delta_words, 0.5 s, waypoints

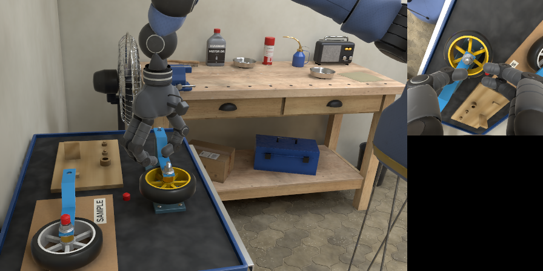R -82 417 815, 0 100 0, -72 0 -69, 27, tips 0 -25 159, 15 24 160, -15 24 160. Camera 531, 2 40 92, 100 -5 0

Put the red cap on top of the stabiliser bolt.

R left 72 down 58 away 9 ccw 17 open 1t500500500i500501500m500500500
